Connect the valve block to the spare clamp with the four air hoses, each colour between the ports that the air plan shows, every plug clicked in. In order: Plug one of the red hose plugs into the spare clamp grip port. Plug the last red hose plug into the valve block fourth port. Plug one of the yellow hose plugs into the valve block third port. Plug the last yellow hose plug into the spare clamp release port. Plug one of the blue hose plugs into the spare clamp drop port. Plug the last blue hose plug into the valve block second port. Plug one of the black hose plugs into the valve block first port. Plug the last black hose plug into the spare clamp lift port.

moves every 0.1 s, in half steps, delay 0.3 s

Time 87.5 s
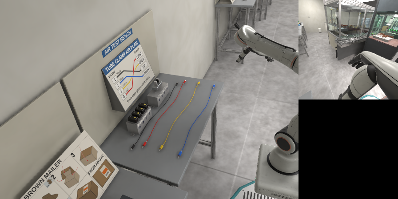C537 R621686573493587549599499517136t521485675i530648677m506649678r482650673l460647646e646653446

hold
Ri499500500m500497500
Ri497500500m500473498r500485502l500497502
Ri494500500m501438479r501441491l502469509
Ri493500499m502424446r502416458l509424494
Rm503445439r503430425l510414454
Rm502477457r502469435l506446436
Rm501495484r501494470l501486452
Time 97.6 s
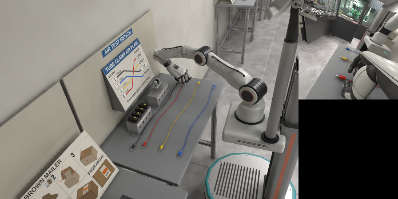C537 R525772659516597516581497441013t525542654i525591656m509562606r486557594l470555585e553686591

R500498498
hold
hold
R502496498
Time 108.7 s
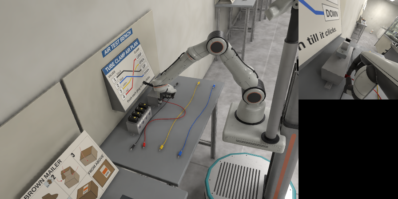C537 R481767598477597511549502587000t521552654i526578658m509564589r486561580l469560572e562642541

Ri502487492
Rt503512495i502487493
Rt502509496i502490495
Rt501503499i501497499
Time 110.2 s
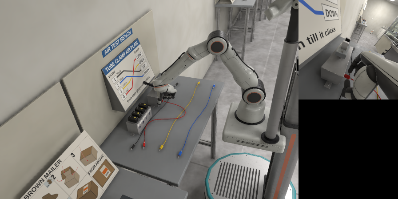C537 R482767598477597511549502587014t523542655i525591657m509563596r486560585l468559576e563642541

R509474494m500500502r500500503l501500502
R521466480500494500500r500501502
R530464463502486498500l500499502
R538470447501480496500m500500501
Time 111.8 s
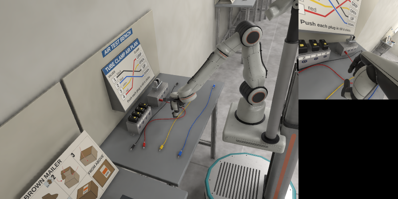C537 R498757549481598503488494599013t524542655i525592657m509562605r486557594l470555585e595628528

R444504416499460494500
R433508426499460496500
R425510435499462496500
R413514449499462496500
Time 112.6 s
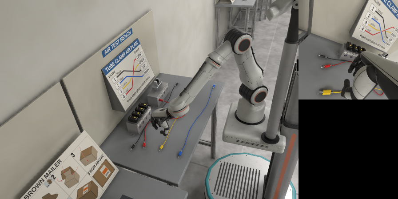C537 R473760514490600498435495576013t524542655i525592657m509562605r486557594l470555585e581632520

R450540492500464500500
R475538498498472502500
R490528502498482502500
R498514502498492502500
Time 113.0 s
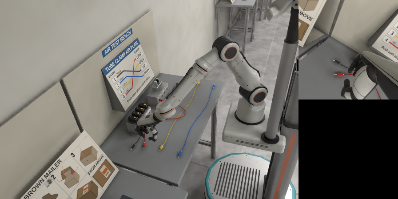C537 R456766509495600497418498557013t525542655i525592657m509562605r486557594l470555585e567639518

hold
hold
hold
R500498502500500500500
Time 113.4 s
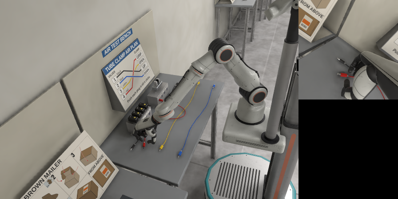C537 R453773509496600497410498544013t525542655i525592657m509562605r486557594l470555585e563642519

R496500503
R490502500500500502500
R489510498
R494518499
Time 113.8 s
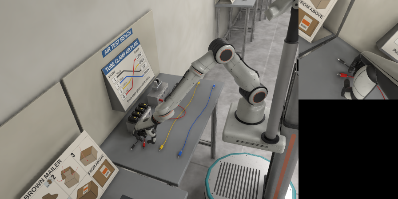C537 R453773509496600496410498544013t524542655i525592657m509562605r486557594l470555585e563642519

R500518500
R502512500
R502504500
R502500502
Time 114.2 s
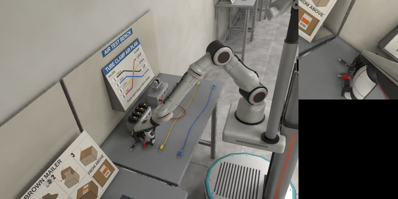C537 R450776508496600497410497544013t524542655i525592657m509562605r486557594l470555585e560644518

hold
hold
Ri500499500
Ri500499499
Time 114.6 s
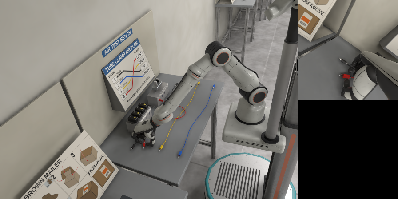C537 R450777508495600497410497544013t524542655i525592657m509562605r486557594l470555585e559645518

hold
hold
R502500502
R502504502
R502498502
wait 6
R502498502t500504500i500496501
hold
Rt500504500i500495500
Rt500503500i501495500
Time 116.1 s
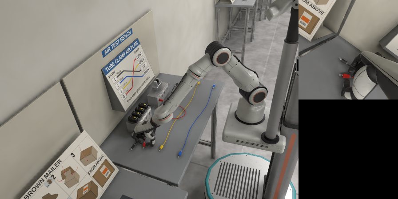C537 R450778508495600497410497544013t525542655i525591656m509562605r486557594l470555585e559645518

Ri501495500
Rt500503500i501495500
Rt500503500i500495500
Rt500504500i500499500
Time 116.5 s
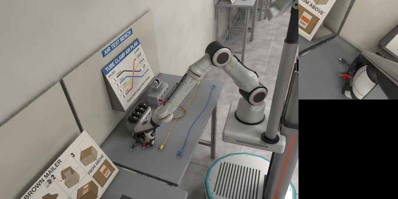C537 R450778509495600497410497544005t525547655i526585657m509562605r486557594l470555585e559645518

R502500502t500501499i500498499m500500499l500500499
Rt500502498i500497498m500500497r500501497l500501497
Rm500499495r500500496l501500496
Rt500504498i500495498m500500495r500500496l501501496
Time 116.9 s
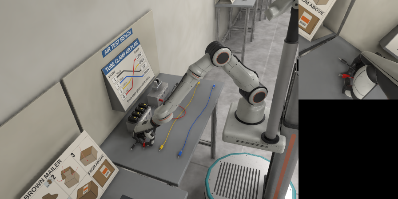C537 R450777508495600497410497544002t525549655i526582657m509562605r486557594l470555585e559644518

R502500500i501496499m500500495r500500496l500501496
Rm500500496r500501496
Rm500501497l500501497
Rm500501498r499501498
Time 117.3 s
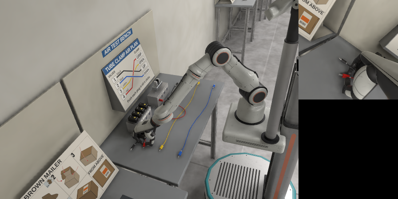C537 R450778509495600497410497544001t525549654i526581656m509561601r486557590l470556581e559645518

hold
hold
R504486499500498500500
R506472497500500500500m500499501r500501501l501499501
R509458503498508500500i500497499r500500501
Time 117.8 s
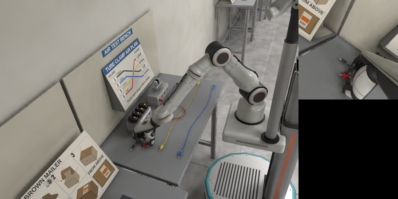C537 R450778509495600497410497544001t524549654i526581656m509563596r486558585l469558577e559645518

R514452510498518502500t500503500i500496499
R519456515499528504500t501504499i501496498
R521466519498534502500t501505499i501495498r500501499
R522474521498538502500t501506498i501494497m500501499l500500499
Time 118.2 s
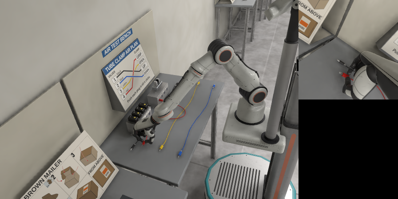C537 R451773508495600496411497546000t524551653i526580656m509562597r486558586l470557578e562642518

R524478521499540504500r500501498l500501499
R526482522499538504500t501507497i501493497m500501498
R526484524499538504500t501508497r500501498l501501499
R527486530498538502500t501509496i501492496m500500498l501500499
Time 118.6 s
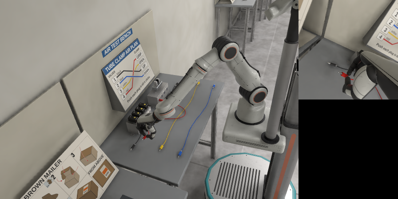C537 R456765513490599496428496569000t525552654i526578656m509562596r486559586l469557577e567639518

R530488534498538502500
R532490537499538504500t501510495i502491495m500500498r499501498l500500498
R535490541499540504500
R536492547499540504500t501511495i502490495m500501498r500501498l500501498
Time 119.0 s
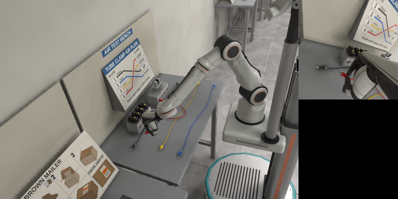C537 R460762517486599497447495585000t525552655i526578656m509563594r486559584l470558576e569638517

R539496553498538502500
R541500556496538503500t501512494i502489494m500501498r500501498l500501498
R542500558497538505500
R542500562499540504500
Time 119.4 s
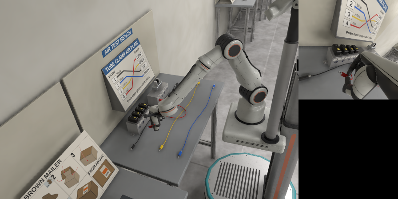C537 R468760528482598500478496597000t525552655i526578656m509563592r486560582l469558574e571637518

R540502562498540502500
R539508567498538502500
R533512568498538502500
R515520558499538504500
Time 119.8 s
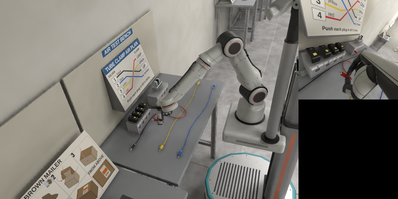C537 R476760539479598503503498600000t525552655i526578656m509564590r486561580l469559572e572636521

R495528541501536504500m500500499r500500499
R486528525500528502500
R486520512500518500500
R495508507500510500500
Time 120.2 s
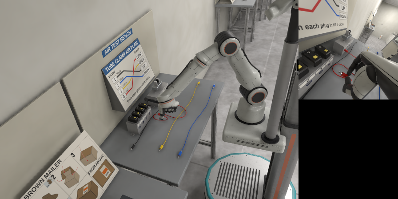C537 R482764554477597507535501594000t525552655i526578656m509564590r486561580l468559572e570637525

R500502502
Rt501511495i501490495m500500499
Rt501507497i501494498
Rt501506497i501495498
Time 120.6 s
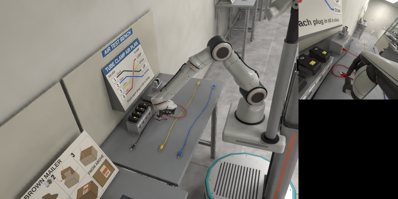C537 R479768556478597510546501589000t525552655i526578656m509564589r486561580l468559572e562642525

hold
R497496505
R487496508498502498500
R478496514495506497500
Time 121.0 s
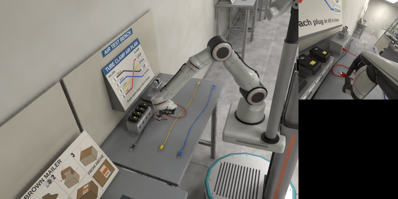C537 R479768556478597510546501589000t525552655i526578657m509564589r486561580l468559572e562642525

R466498518495506497500
R463496520498504498500t501508496i501494497
R466498518t501509496i501492496
R478498512500500500500t501510495
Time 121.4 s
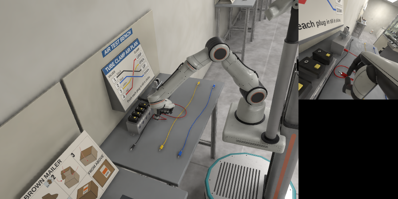C537 R475767558480598509549502587000t525552655i526578657m509564589r486561580l468559572e559643526

R487498508t501512494i502490494
R491496508t502513494i502489494
Rt503513493i502488493
Ri502489494
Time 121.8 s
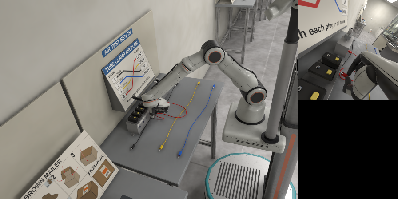C537 R469767561481598508550502587000t524552655i526578657m509564588r486561580l468559572e554647528

hold
hold
R495496505t504519490i503484491m500500501
R487496508500502500500t505521488i504481489
R483496509500504500500t505522488i503480488
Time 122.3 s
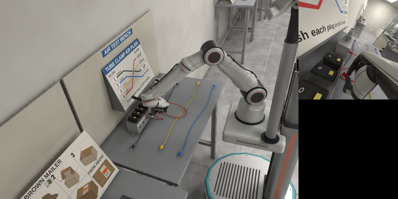C537 R468767561481598508550502587000t523552655i526577656m509564588r486561580l468559572e553648528

R485496508
R485496508500502502500t506523487i503481489
R489498508t503518491i503484491
R489496506500502502500t504518491
